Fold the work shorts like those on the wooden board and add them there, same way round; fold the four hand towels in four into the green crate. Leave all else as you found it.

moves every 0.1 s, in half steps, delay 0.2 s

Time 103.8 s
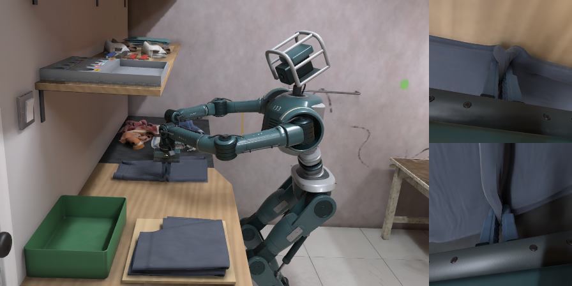C517 R459670717501600494401500486007e514614770 L459671663499600501400499491008e519617618

hold
R503502505504502498500 L502500497
R502494504506504499500 L502492497498502499500
R500488503507506501500 L502484497498502499500
R500482503507506501500 L502480497
R499480502507506501500 L502478497498502499500
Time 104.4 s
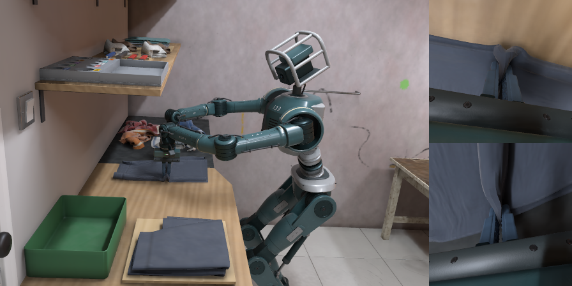C517 R459670717501600495401500488007e514614770 L459670663499600501400500491008e519616617

R498478503506506502500 L501478498500502500500
R500472503505506504500 L501470498500502503500
R500464503501504506500 L504462498498502506500
R502460501499502507500 L504458498499502507500
R502460501499502507500 L504458498499502507500
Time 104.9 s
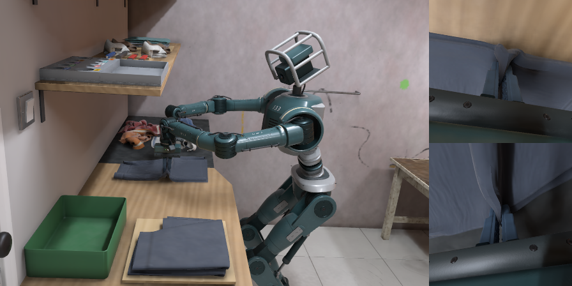C517 R459664717499600500400499493006e513610770 L460664663499600500400499493008e519614616

R502460501499502507500 L504458498499502507500
R502458501501502508500 L504458498499502507500
R503458502501502508500 L504458498499500507500e500474487
R502460501499502507500 L503458500499500507500
R502460501499502507500 L503456500499502507500
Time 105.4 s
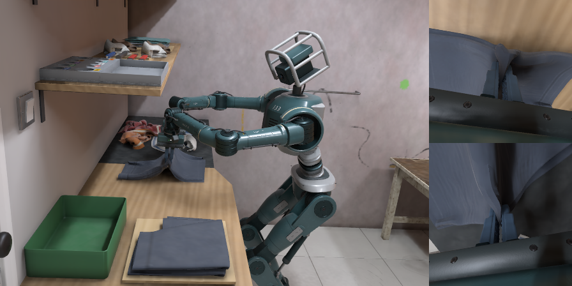C517 R459653717492600499400492495006e514605773 L461653663492600500400492495008e520610612

R502462501501502506500 L504460498499502507500
R502474501502502504500 L504476498
L501490498499500502500
L498498499
R499502502500500500500
